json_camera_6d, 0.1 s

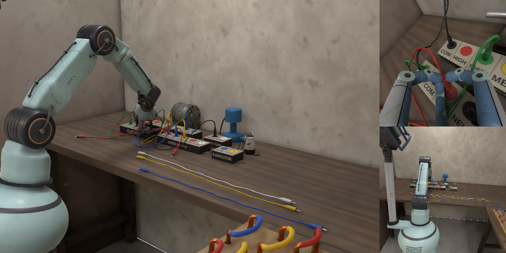R -210 -30 1990, -19 37 91, 67 72 -16, 6, tips 0 -9 131, 11 8 133, -9 -1 131. Base. Camera 560, -1 -96 -26
{"arm": {"position": [-0.210, -0.030, 1.990], "rotation": [0.716, -0.579, 0.391, 0.672, 0.724, -0.157], "gripper": 0.006, "thumb": [0.000, -0.009, 0.131], "index": [0.011, 0.008, 0.133], "middle": [-0.009, -0.001, 0.131]}, "base": [0.000, 0.000, 0.000]}

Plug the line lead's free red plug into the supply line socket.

{"arm": {"position": [-0.210, -0.029, 1.990], "rotation": [0.720, -0.575, 0.389, 0.665, 0.732, -0.150], "gripper": 0.000, "thumb": [0.000, -0.004, 0.127], "index": [-0.002, -0.001, 0.123], "middle": [0.003, -0.002, 0.123]}, "base": [0.000, 0.000, 0.000]}
